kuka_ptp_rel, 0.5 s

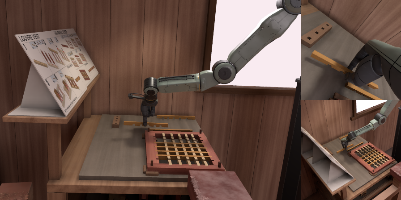R joints 10 33 48 -39 -79 91, 666 -237 69, 1 -3 -100, -8 -100 3, 0, tips 19 43 149, 21 70 150, 8 53 86, -13 49 77. Torso joints 772. Base. Camera 763 1267 592, -8 -96 -26, -100 7 5

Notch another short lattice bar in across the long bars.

PTP_REL {A1 -6.17, A2 -11.46, A3 24.03, A4 0.39, A5 -14.41, A6 -2.80}
GRIP(0.2)
SET_ring({ring_x 0.0, ring_y 0.1, ring_z -1.2})
